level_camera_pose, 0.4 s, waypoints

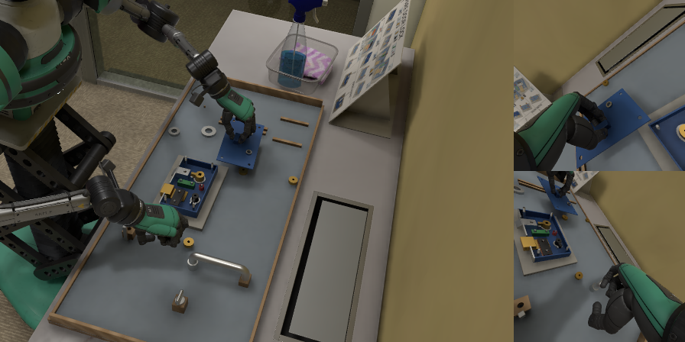R -126 976 709, 1 100 0, 94 -1 33, 17, tips 17 25 106, 17 69 108, 6 43 74, -10 40 66, -22 39 59. L 29 993 1071, 0 100 0, -97 0 24, 7, tips 15 -35 124, 23 -57 126, 3 -57 125, -10 -42 56, -22 -42 51. Base. Camera 1838, 6 72 69, 100 -8 0
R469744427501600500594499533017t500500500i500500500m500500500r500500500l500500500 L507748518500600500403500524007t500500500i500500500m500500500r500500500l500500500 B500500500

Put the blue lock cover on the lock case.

R468744427501600500594499533017m500500499 L489746500500600500403500525000t503471487i497517493m503514492r500501501
